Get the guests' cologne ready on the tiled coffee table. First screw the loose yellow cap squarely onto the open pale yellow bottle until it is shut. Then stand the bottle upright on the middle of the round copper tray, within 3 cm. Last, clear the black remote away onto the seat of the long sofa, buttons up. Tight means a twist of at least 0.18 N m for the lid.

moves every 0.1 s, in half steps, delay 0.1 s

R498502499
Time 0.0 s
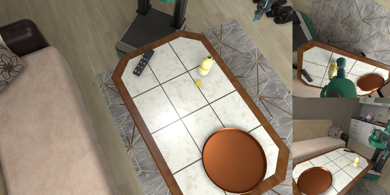C568 R653772475500600500589500454040e631727486

R493506490500496500500
R481510479500488500500
R464514461500474500500
R449518445500458500500
R437524431500442500500
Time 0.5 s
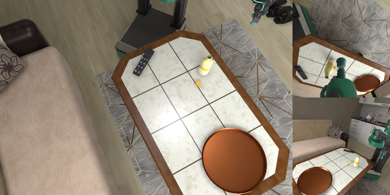C568 R649773471500600500593500462040e627728483

R432526424500430500500
R427526421500422500500
R428526422500420500500
R425528420500418500500
R427528421499418502500
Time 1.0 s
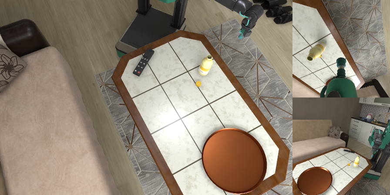C568 R632779453500600500597500522040e612734467

R427528421499418502500
R427530424500418500500
R426536425500418500500
R425542427499418502500
R426546432499418502500
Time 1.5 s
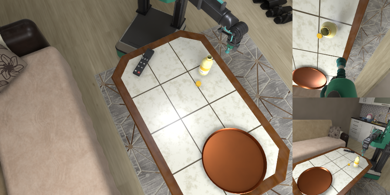C568 R612786433501600500558499581040e595740450

R426552438500418500500
R427558444500420500500
R429564448500420500500
R432570454499426502500
R438570466499436502500
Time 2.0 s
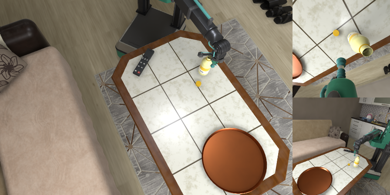C568 R592801416500600500483500599040e579752436

R448562476500450500500
R462548484500466500500
R477530491500482500500
R492516497
hold
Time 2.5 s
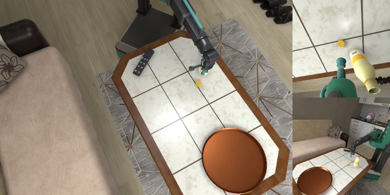C568 R581813412500600500453500588040e569764432

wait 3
R500504497
hold
R500506497
hold
hold
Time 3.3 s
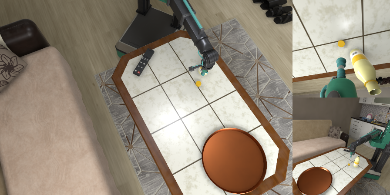C568 R581814412500600500452500588040e569764431

R498506499
R498518499
R501536498
R501558498
R501576498
R501584498
